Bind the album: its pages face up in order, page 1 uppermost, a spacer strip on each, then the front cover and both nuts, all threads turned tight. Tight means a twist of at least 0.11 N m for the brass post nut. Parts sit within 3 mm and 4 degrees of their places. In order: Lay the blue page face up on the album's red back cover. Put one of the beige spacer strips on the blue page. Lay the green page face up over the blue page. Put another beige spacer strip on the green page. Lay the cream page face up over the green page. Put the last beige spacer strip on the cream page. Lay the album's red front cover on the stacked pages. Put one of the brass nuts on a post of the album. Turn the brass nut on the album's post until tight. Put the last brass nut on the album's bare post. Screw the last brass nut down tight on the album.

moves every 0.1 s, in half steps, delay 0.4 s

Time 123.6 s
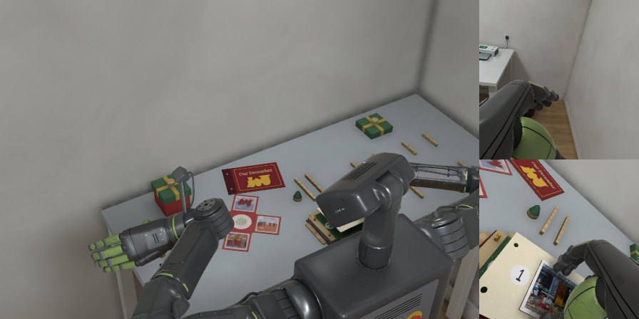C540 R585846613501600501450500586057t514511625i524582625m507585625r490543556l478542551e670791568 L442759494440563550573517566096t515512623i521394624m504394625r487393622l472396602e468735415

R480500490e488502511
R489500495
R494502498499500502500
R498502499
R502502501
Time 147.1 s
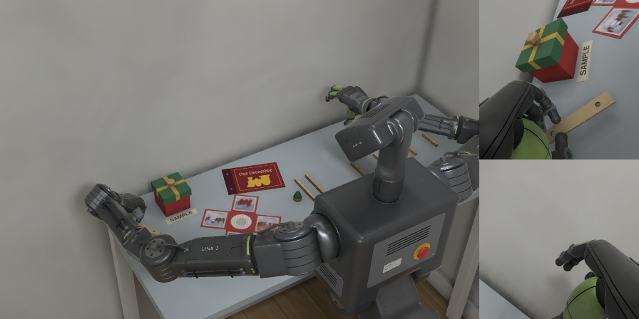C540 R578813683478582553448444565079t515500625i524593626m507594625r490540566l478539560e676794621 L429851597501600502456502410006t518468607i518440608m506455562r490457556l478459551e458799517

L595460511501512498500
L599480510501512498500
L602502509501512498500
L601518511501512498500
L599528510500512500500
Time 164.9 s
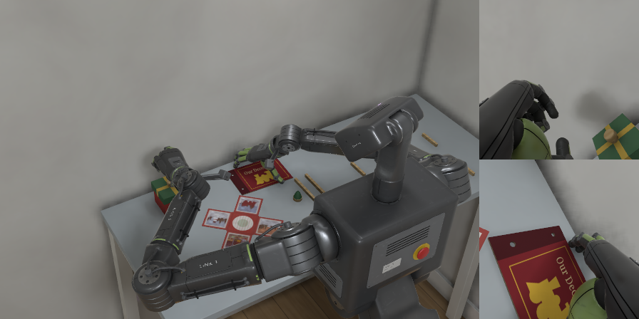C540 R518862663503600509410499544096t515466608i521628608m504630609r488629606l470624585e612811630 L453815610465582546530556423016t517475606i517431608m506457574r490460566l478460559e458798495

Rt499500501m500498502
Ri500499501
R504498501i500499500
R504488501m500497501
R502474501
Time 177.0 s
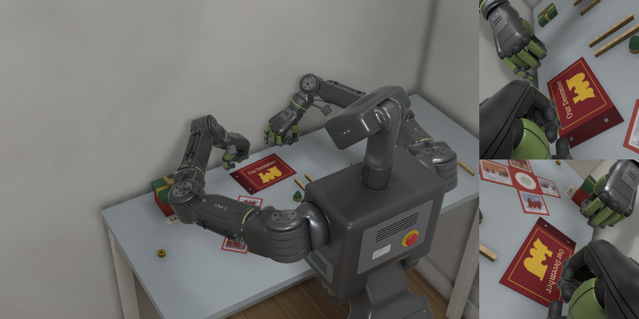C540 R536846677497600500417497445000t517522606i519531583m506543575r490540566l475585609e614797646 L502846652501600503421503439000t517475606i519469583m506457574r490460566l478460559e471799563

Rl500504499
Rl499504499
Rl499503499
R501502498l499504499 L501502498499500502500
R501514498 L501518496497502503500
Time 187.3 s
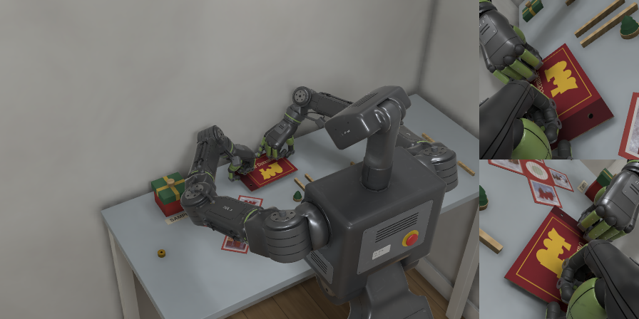C540 R533857675498600499419498442003t517520608i519531583m506543575r490540566l472598606e607802643 L505858654501600501418501442000t517478608i519469583m506457574r490460566l478460559e479805568

R544482463498506499500 L553484476501508498500
R539488467498506499500e556500500 L546488478501506498500
R526492474e540496499 L536492483501506498500
R516492480500502500500 L526494489
R506494485 L516496494
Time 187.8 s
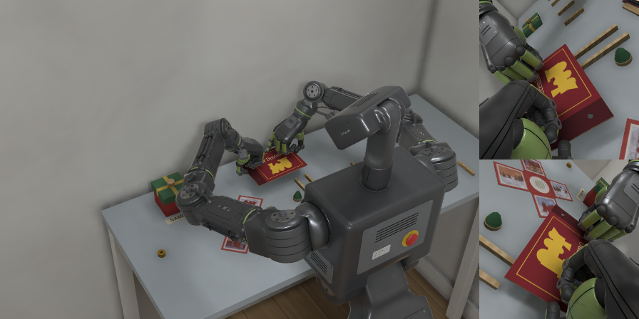C540 R543848669499600500416499446003t517519608i519531583m506543575r490540566l472598606e624802645 L514850650502600501416502446000t517478608i519469583m506457574r490460566l478460559e476803566

hold
R496496493498500501500
hold
R495496494500500500500
L509494498500502500500
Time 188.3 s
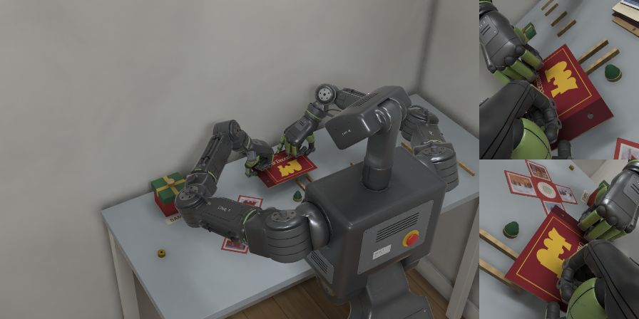C540 R548847666499600500415499448003t517519608i519531583m506543575r490540566l472598606e632801645 L519849647502600501414502448000t517478608i519469583m506457574r490460566l478460559e475804565

hold
L506496500
B499500500
B492500500
B479500500
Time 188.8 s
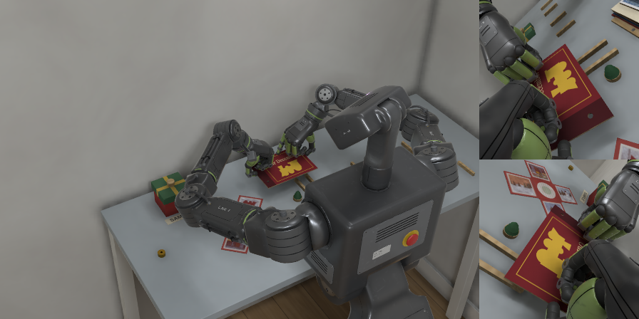C540 R548848666499600499415499448003t517519608i519531583m506543575r490540566l472598606e632802645 L519849647502600501414502449000t517478608i519469583m506457574r490460566l478460559e475804565

R497492489 B464500499
B451500499
B444500499
B441500499
B444500499
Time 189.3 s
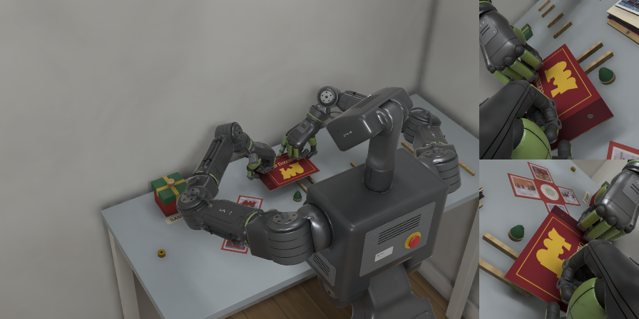C540 R552848660500600499415499448003t517519608i519531583m506543575r490540566l472598606e637801637 L523850641502600500414502449000t517478608i519469583m506457574r490460566l478460559e479804558

L503500505 B451500499
B462500499
B475500499
hold
hold
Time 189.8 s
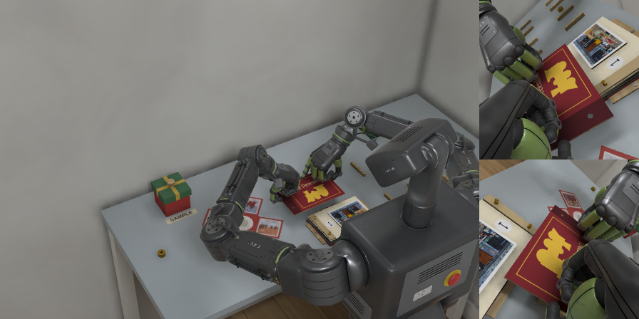C540 R569847632499600499414499448003t517519608i519531583m506543575r490540566l472598606e652802611 L539849614501600501414502449000t517478608i519469583m506457574r490460566l478460559e495804533

hold
hold
hold
hold
hold
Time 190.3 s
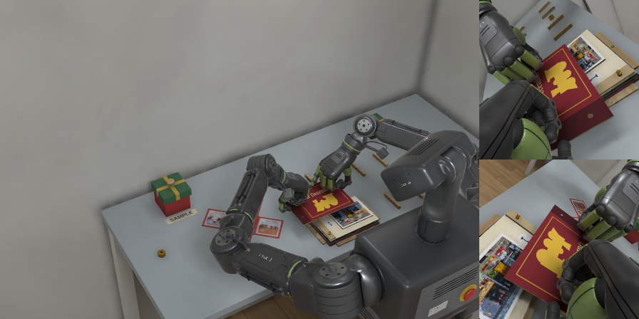C540 R572848628499600499414499449003t517519608i519531583m506543575r490540566l472598606e655802606 L542849609502600501414502449000t517478608i519469583m506457574r490460566l478460559e499804528

hold
hold
hold
hold
hold
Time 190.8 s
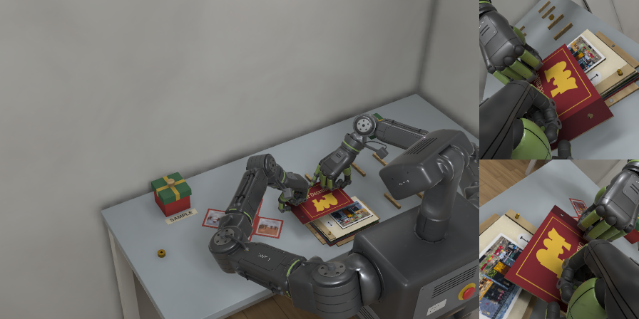C540 R572847628499600499414499449003t517519608i519531583m506543575r490540566l472598606e655801606 L542849609502600501414502449000t517478608i519469583m506457574r490460566l478460559e498804528

R508496500 L519496506
R522498509 L533498514
R537500517 L550498521
R546500522 L559498526
R549500525 L563500529
R546502522499498502500 L559502527
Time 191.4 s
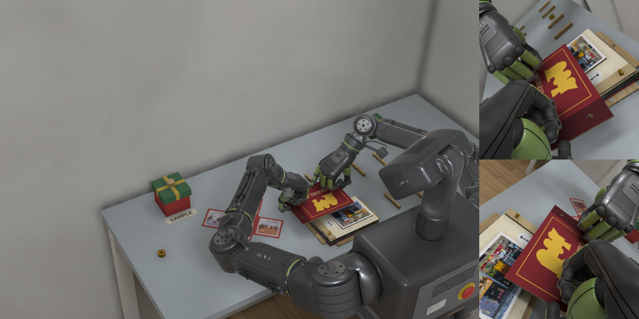C540 R573847628499600499414499448003t517519608i519531583m506543575r490540566l472598606e656801606 L543849610502600501414502449000t517478608i519469583m506457574r490460566l478460559e499804528

R532510513 L544508519
R515516504 L528514510
R502510499 L516510503
hold
hold
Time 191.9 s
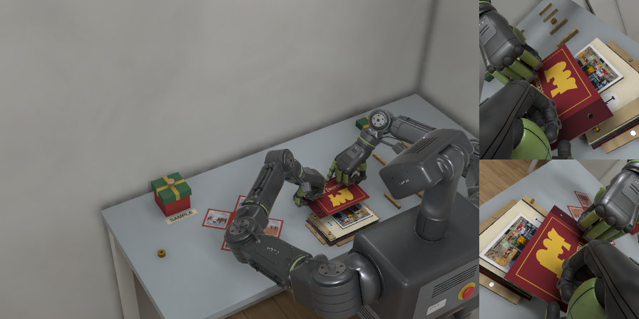C540 R587849636499600499414498448003t517519608i519531583m506543575r490540566l472598606e664802604 L557851617502600501414502449000t517478608i519469583m506457574r490460566l478460559e510804537

hold
R495496488497500497500 L508496494497498497500
R495496482495498496500 L508496486495498494500
R496494470493498496500 L510496474493500494500
R498496456493500496500 L511496462493502494500
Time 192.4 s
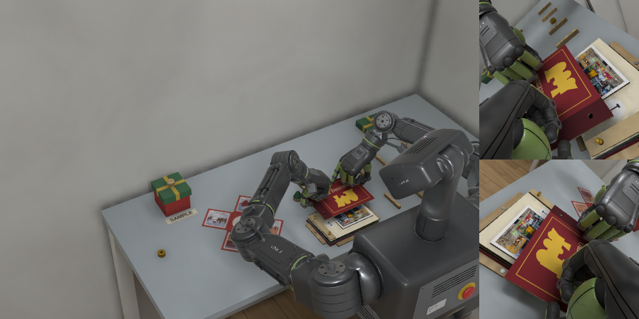C540 R588852637499600499414498448003t517519608i519531583m506543575r490540566l472598606e664802604 L559853618502600501414502449000t517478608i519469583m506457574r490460566l478460559e511805537

R501498446 L514496452e473506478
R502498442e529498494 L513498448
R501498446 L514498452
R499498454 L512500458
R497498466 L510498472
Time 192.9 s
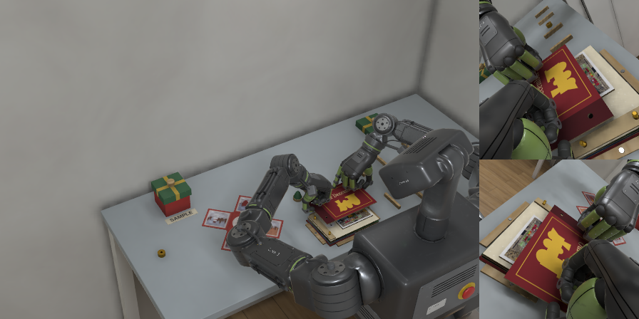C540 R590852629503600494414499448003t517519608i519531583m506543575r490540566l472598606e667803603 L560853610505600496414502449000t517478608i519469583m506457574r490460566l478460559e506807533

R495496480 L509496484
R495498490 L506498493
R494500492 L507500498
R493502494 L506502500
R493504494 L507504498
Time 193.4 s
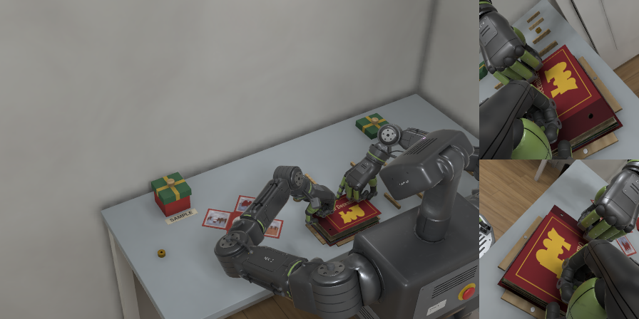C540 R591852620503600494414499448003t517519608i519531583m506543575r490540566l472598606e673803601 L562854601505600496414502449000t517478608i519469583m506457574r490460566l478460559e501809528

hold
hold
hold
R494492492503500503500 L504490499506500502500
R495488490507500504500 L504488499509500505500
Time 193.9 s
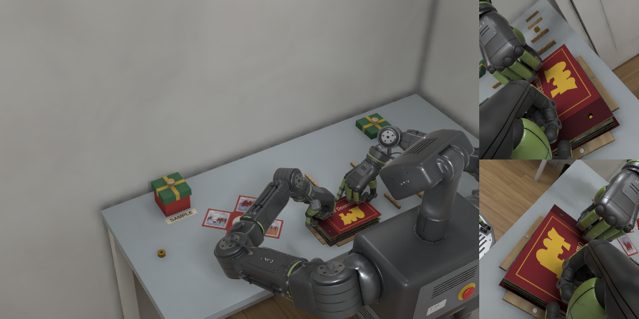C540 R591854620503600494414499448003t517519608i519531583m506543575r490540566l472598606e673803601 L562856601505600495414502449000t517478608i519469583m506457574r490460566l478460559e501809528

R495488490505500504500 L507488498
L507492498
R493500494 L504498499
R493504496 L504502499
L504502499
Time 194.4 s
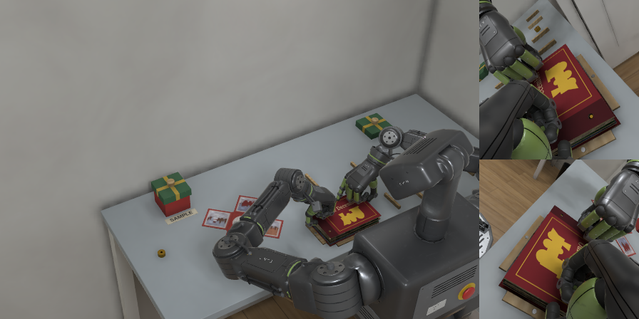C540 R591853619501600497414499449003t517519608i519531583m506543575r490540566l472598606e675803601 L562854601503600499414502449001t517478608i519469583m506457574r490460566l478460559e500809527

R493498494
hold
hold
R493492494496498499500 L506492500497502497500
R493490496493498496500 L506488500492500493500
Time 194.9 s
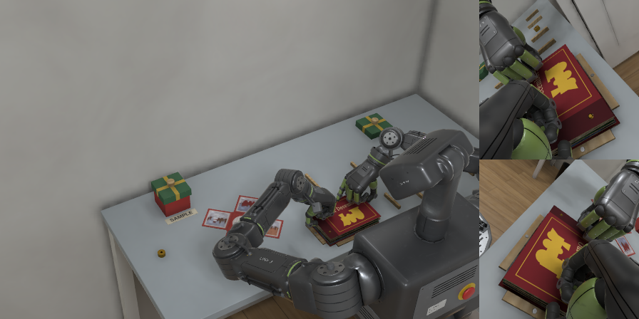C540 R591854619500600497414499449003t517519608i519531583m506543575r490540566l472598606e675803600 L562855601503600499414502449000t517478608i519469583m506457574r490460566l478460559e500809527

R493492496495498496500
hold
R493498494 L507498498
R493500494 L507502498
R493500494
hold
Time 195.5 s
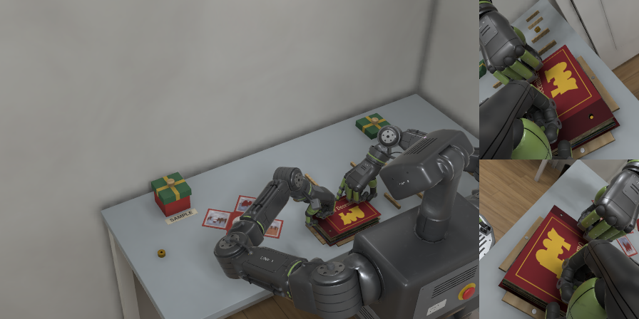C540 R591853620503600494415499448003t517519608i519531583m506543575r490540566l472598606e673803601 L562855601505600495414502448000t517478608i519469583m506457574r490460566l478460559e501809528

hold
hold
R493498494498500499500 L504496499500502500500
L504496501498502499500
R494500492498500501500 L504498499
R494500492 L504500499
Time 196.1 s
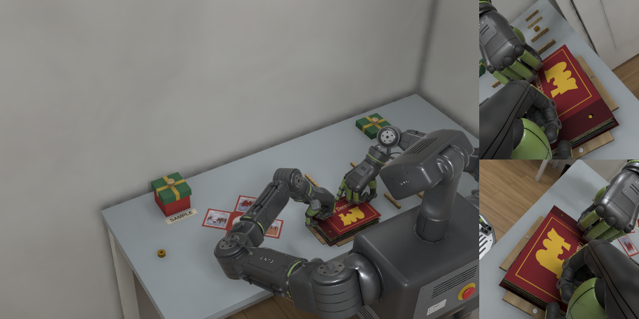C540 R591854620503600494415499448003t517519608i519531583m506543575r490540566l472598606e673803601 L562855601505600495414502448000t517478608i519469583m506457574r490460566l478460559e501809527

R493502494 L504502499
R493502494 L506502500
R493502494 L507500498
R493500494 L507500498
R499496498500500500500 L499496498500500500500
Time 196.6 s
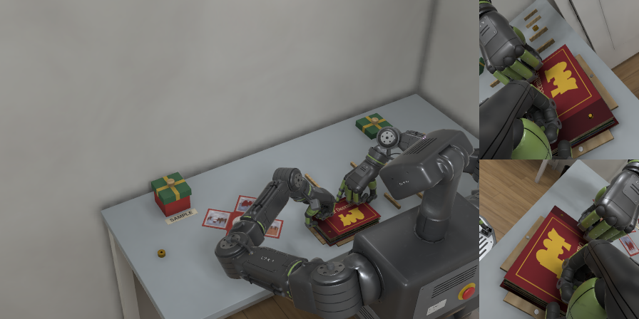C540 R591855619503600492414498448003t517519608i519531583m506543575r490540566l472598606e673804601 L561856601505600494414501449000t517478608i519469583m506457574r490460566l478460559e502810528

hold
hold
Rl500499500
hold
hold
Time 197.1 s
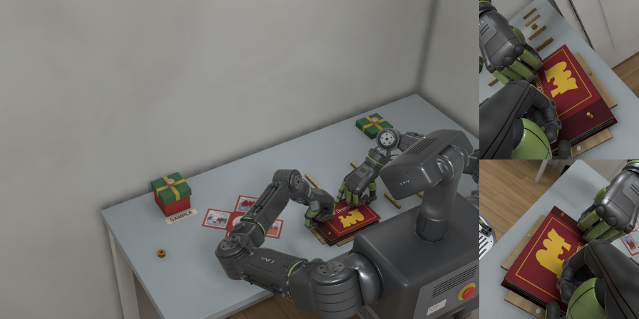C540 R591856619503600492414498448002t517520608i519531583m506543575r490540566l472599605e673804601 L561857601505600493414501449000t517477608i519469583m506457574r490460566l478460559e502810528

R497494497l499504498 L502494499
R497492497l499504498
L502494499
Rl499504498 L502494499
Rl499503499
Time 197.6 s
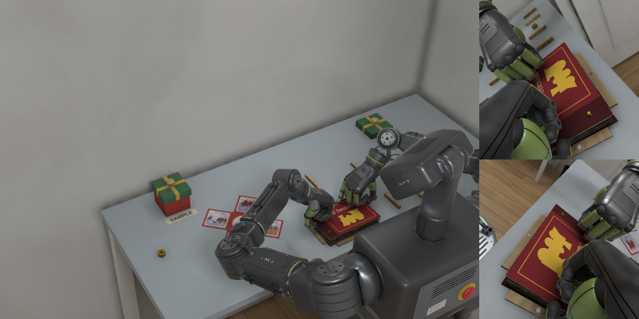C540 R591856619503600492414498448002t517520608i519531583m506543575r490540566l473595607e673804601 L561857601505600493414501449000t517477607i519469583m506457574r490460566l478460559e502810528

Rl499504498
hold
R497496495504498501500l500501500 L503494497504500501500
R497494495506498502500 L503496497506498502500
R495496496
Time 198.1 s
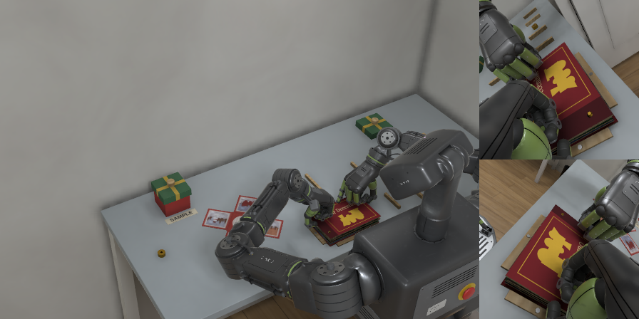C540 R591855620503600492414498448002t517521608i519531583m506543575r490540566l472598606e673804601 L561857601505600493414501449000t517477607i519469583m506457574r490460566l478460559e502810528

R495498496 L503498497
R497500497 L502500499
R497502495 L502502499
hold
R497500495 L502500499
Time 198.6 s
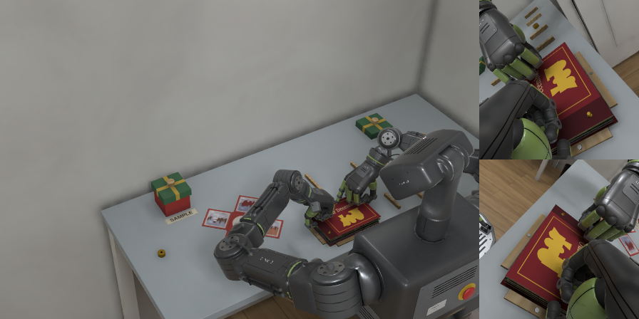C540 R591855620502600494415499448002t517521607i519531583m506543575r490540566l472598606e673804601 L561857601504600496415501448000t517477607i519469583m506457574r490460566l478460559e501810527

R499496498 L501498498
hold
R497496497
hold
hold
hold
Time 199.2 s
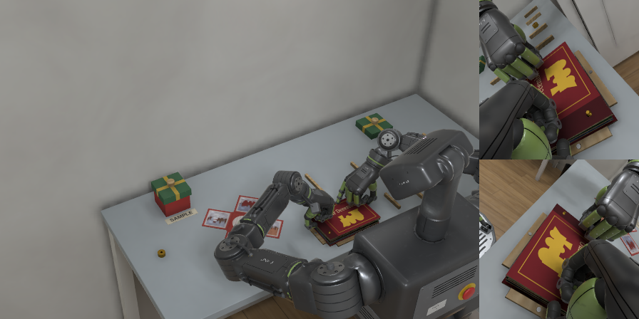C540 R591856620502600494415499448002t517521607i519531583m506543575r490540566l472598605e673804601 L561858601504600496415501448000t517476607i519469583m506457574r490460566l478460559e501810527

R506496502t500504499i502519518l503470504 L499496496t500498499i502481518
R515488506t499499499i499538524l507444487 L494494492t499504500i498461523
R519460507i498535518l506448450 L487482488t499506500i498466518
R515434506i497521507l501474450 L483468487i497479507
R507432504t500498500i497511502l500499475 L486448490t500501500i497490502
R504452501t500499500l501501497 L490440491
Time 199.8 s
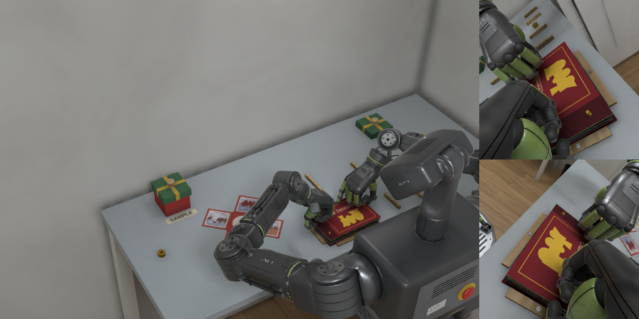C540 R592855620502600494415498448005t517523607i521542595m506543575r490540566l475580610e674804600 L561858601504600496414501448003t517475606i521458595m506457574r490460566l478460559e501810526

R502474499500500500500l501500500 L493450494
L497468495i500499500
L499484496
hold
hold
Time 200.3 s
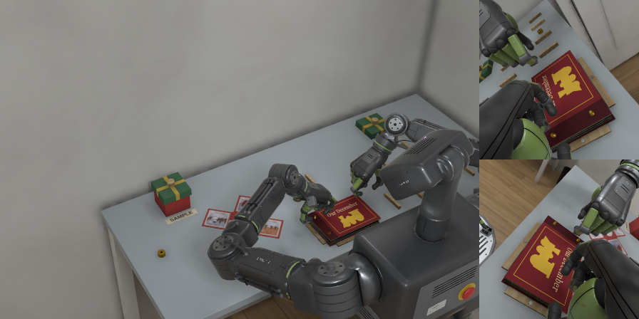C540 R595843622502600494415499448025t516519606i517574608m506543575r490540566l478538561e676799601 L557846598504600496415502448024t516480607i516426608m506457574r490460566l478460559e497805525

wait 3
R499498498 L499498498
hold
hold
R499498498
Rt501499504i500503506m500500504
Rt503491513i501513514m499502520
Rt501480517i503523516m498523541
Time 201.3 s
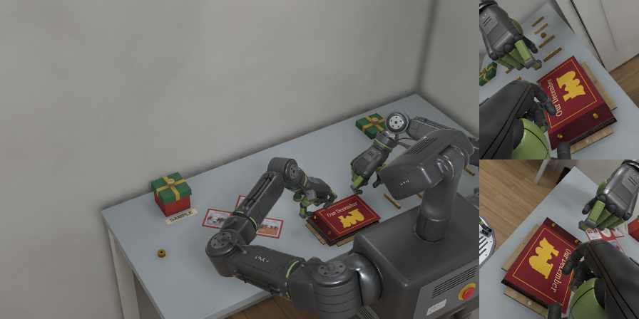C540 R595842622502600494415499448025t516519606i516575608m506543575r490540566l479539560e676799601 L557844598504600496415501448024t517480607i516426608m506457574r490460566l478460559e496805525

Rt497473512i507522510m500555543
Rt499480504i506515502m501552526
Rt498489499i504506499m502534507
Rt499496499m501516500
Ri501502499
hold
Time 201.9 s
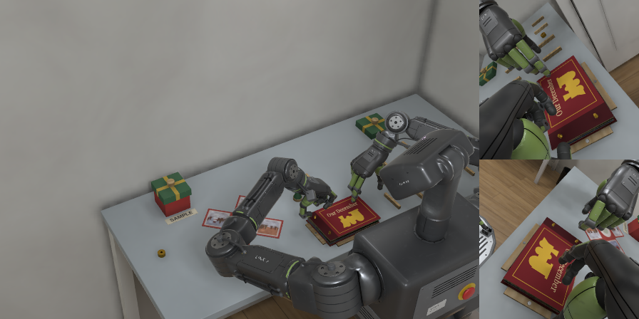C540 R595842622502600494415499448090t516492624i522603625m505590626r490540566l479539560e676799601 L557844598504600496415501448024t517480607i516426608m506457574r490460566l478460559e496805525

R502498499t500505501i500496500m500494500 L497498497
R513498504506494502500t500511501i500490500m500489500 L487494494504494501500
R528498510510488503500t500514501m500489500 L473488492505486504500
R547500518515482504500t500512500i500495498m500489500 L454482487508478507500
R561502526521476506500t500511500i500493499m500489500 L440476483510472507500
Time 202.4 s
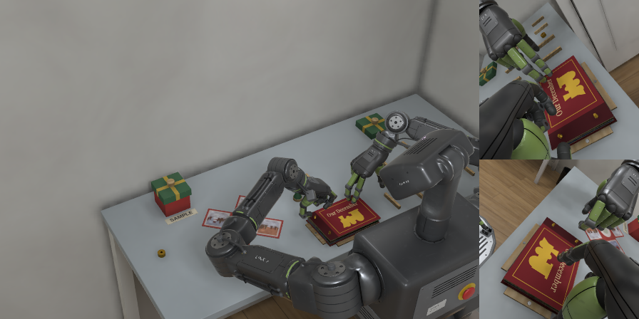C540 R595842622502600494415499448096t515490624i523600626m506604626r490540566l479539560e676799601 L557844598504600496414501448024t517480607i516426608m506457574r490460566l478460559e496804525

R574502532522472504500t500512500i500489500m500488500 L433474481512468508500
R579502535520470502500t500512500i500488500m500488500e533482487 L433476481512468508500
R586502540515468498500t500505500i500493500m500493500e523482492 L433476481513468506500
R590502543508466494500t500506500m500496499l500500499e509486498 L430476482513466506500e468484445
R591502545500464494500t500502500i500496500m500496500 L430476482513466506500e472484446
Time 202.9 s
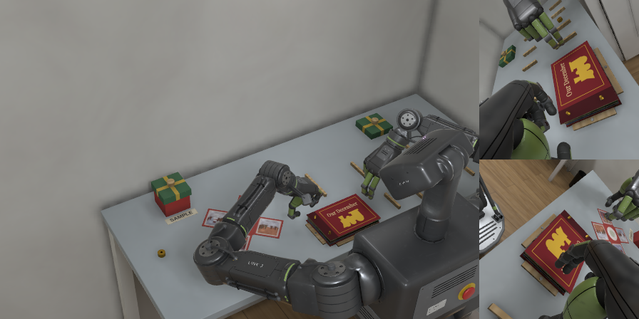C540 R609843629497599510426505433060t515510625i523585626m506585626r490540566l479539560e684797598 L544839595498600504428502431024t516480607i516426608m506457574r490460566l478460559e487802515

R589502547494464492500t500503500m500497500 L430476482515468504500
R585504545488466492500t500509498i500494499m500494499r500500499 L432476482515468504500
R577504543483470493500t500501500i500499500m500499500r500500501 L430476482515468504500
R565506535481474493500m500501500r500500501l500500501 L431476480516468503500
R549504525485480494500e439480530 L431476480518468501500
